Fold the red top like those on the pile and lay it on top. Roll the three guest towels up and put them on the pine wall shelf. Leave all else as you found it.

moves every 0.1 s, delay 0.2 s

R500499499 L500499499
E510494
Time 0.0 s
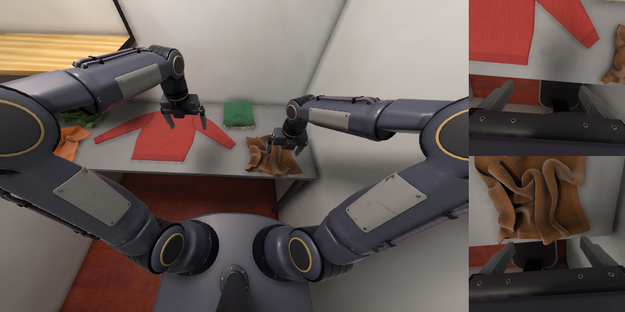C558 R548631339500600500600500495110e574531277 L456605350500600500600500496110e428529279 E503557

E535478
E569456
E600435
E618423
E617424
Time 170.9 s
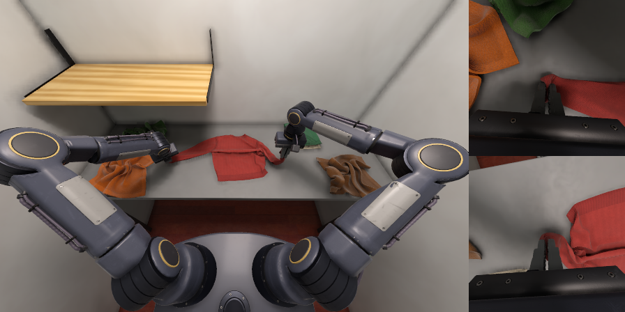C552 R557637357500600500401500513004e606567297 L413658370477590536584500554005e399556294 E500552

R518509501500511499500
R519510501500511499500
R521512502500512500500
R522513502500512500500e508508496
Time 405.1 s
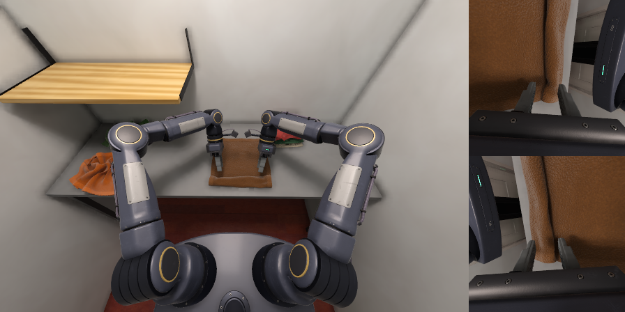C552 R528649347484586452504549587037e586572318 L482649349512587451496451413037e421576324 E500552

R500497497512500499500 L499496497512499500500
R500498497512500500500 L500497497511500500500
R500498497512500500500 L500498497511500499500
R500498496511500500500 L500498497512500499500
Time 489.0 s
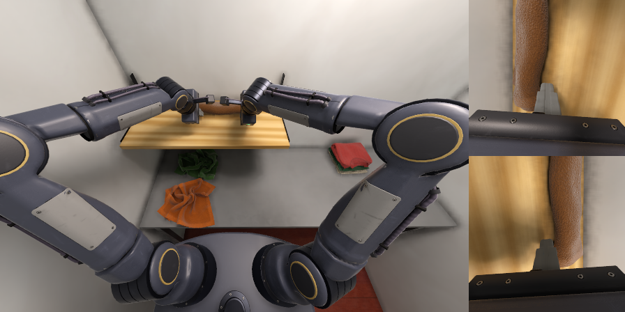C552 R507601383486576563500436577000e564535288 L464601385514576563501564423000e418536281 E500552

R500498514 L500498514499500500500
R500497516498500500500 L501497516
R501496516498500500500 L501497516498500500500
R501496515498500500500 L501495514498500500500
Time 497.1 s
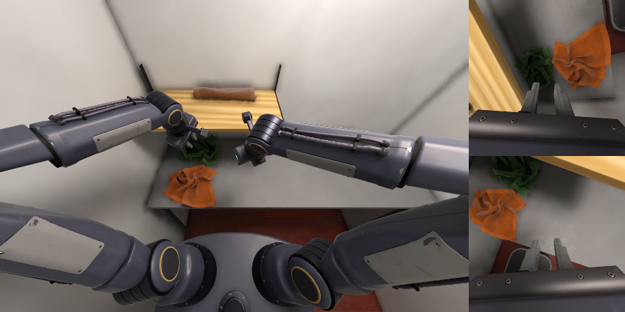C552 R510611332491591542594493535024e573529263 L457610352502593538455535418024e417532265 E500552

R495517492497510503500 L500516498498504504500
R495518492497511503500 L499517498497504503500
R495518492498511503500 L499517498497504503503
R494518493498510503500 L499517498498504503500
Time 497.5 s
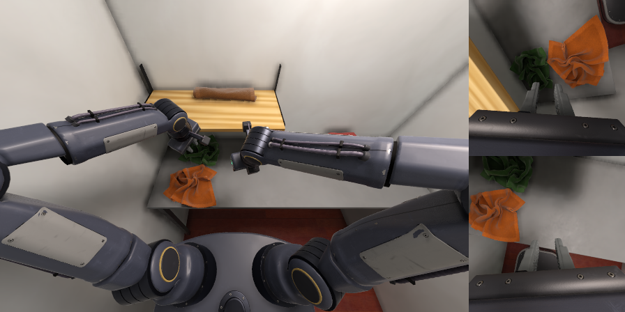C552 R508617330493592539597497522027e570529267 L457616352500594535449530419027e417533270 E500552

R494519493498510503500 L500518498498505504500
R494520494498511503500 L500518499497504504500
R493520494498511503503 L500518499497504503500
R493520494498511503500 L499519499497505503500
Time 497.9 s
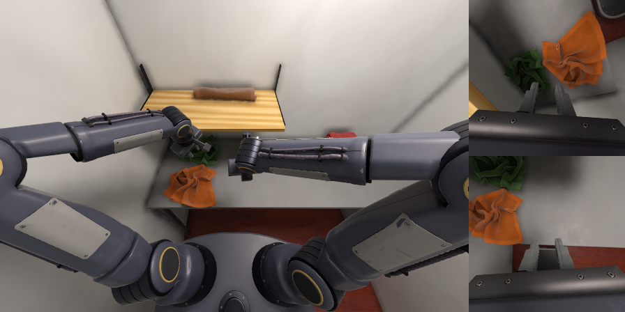C552 R506625328495593538600502507027e565529272 L457624352497595531443524421028e417535276 E500552

R492521495498511503500 L499520498497505503500
R492521496498511502500 L500520499497505504500e498508518
R492522496498511502500 L501520499497505504503e498509519
R492522497498511502500 L500520499497505503500
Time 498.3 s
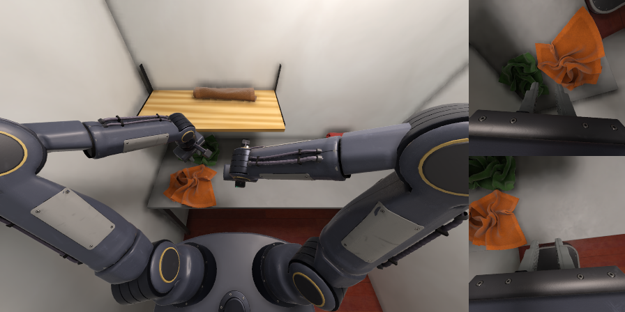C552 R502634326498594535599506491030e558530278 L456632352495596527437518425028e416538282 E500552

R491522497498511503500 L500521498497505503500
R490523498499512503500 L500522498497505504500
R491522498499511502500 L501520499497505504500
R495514498499507501500 L501512499
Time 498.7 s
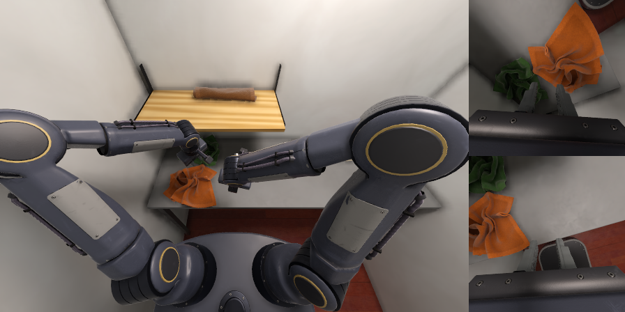C552 R498645325501594533596509473030e548531284 L456642351491597523430510429031e417541290 E500552

hold
L501499498500500500500
L501499499
hold
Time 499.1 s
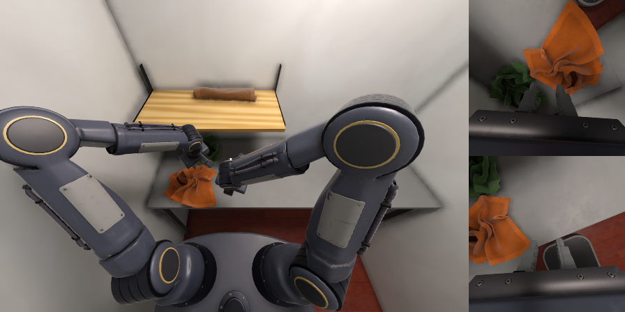C552 R497647325502595532595509469030e544533286 L457644351490597522429509430031e417543292 E500552

hold
R500500500 L500500500
R500500501 L500500501
hold
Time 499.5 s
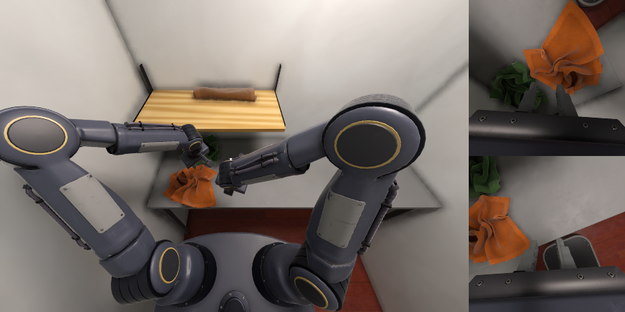C552 R497647325502595532595509469030e544533286 L456645352490597522429509430031e417543293 E500552

hold
hold
R501500499 L501500498
R500504499e502506502 L501504499e499506501
R500511499e502513502 L501511499e499513501
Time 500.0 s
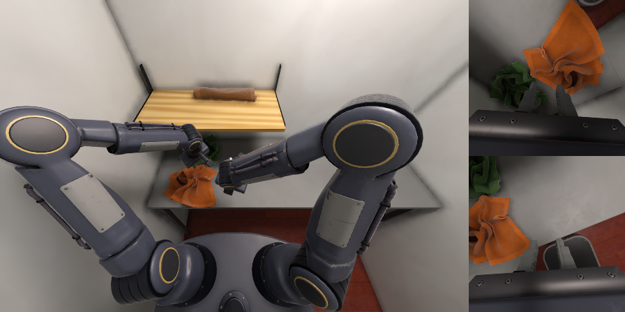C552 R497647325501595532595509469030e544533287 L456645352490597522429509430031e417543293 E500552

R501519499e501520501 L500519499e500520501
R501525499e498523501 L500524499e500523502
R500527499e496524503 L501527499e501525504
R500525499e497524502 L501525499e500524503
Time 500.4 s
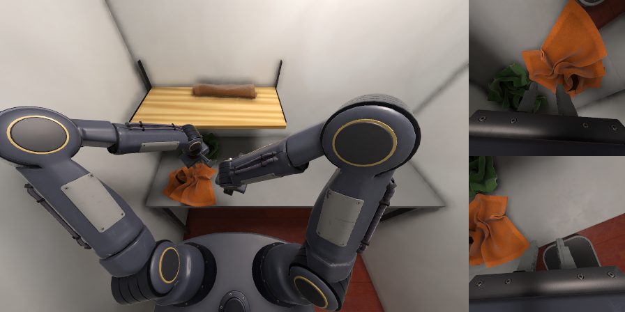C552 R497648325501595532595509469030e544532287 L456646352490597522429509430031e417542294 E500552

R501523499e499523501 L500523499e500523502
R501522498e500522500 L500521499e500522500
R501521498e500522500 L501521499e500522500
R500520499e501522500 L501520499e500522500
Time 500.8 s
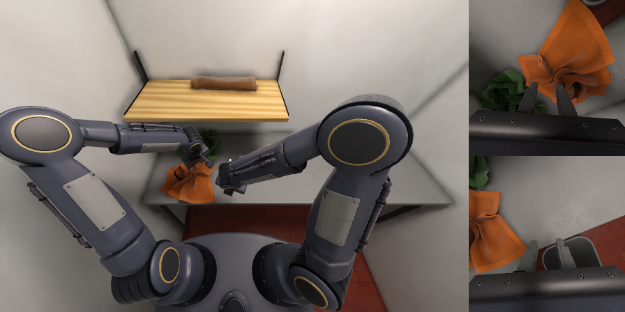C552 R497649325502595532595509469030e543533288 L456647352490597522429509430031e417544294 E500552

R500520500e501522500 L501520499e500522500
R501521500e500522500 L500520499e500522500
R501521499e500522500 L500521499e500522500
R501520498e502522500 L500519499e500522499
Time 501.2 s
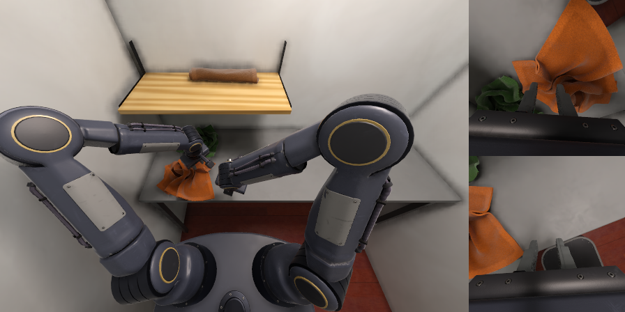C552 R497649326502595532595509469030e543532288 L456646352490597522429509430031e417543294 E500552

R500514499e505520498 L501514499e500519497
R500507499e504511498 L501506499e500511497
R500501499
hold
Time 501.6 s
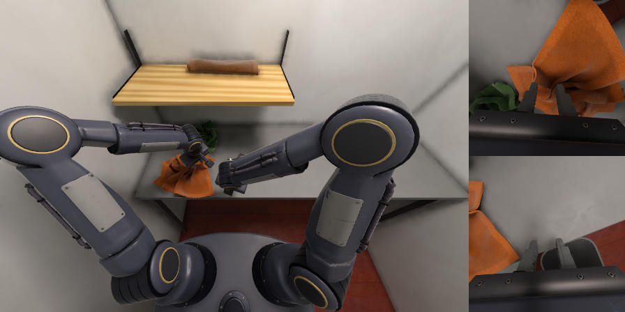C552 R497647325502595532595509469030e544533287 L456644352490597522429509430031e417543293 E500552

hold
hold
R497502499500498498500 L504504506499500502500
R493504498500496496503 L508508513497499504503
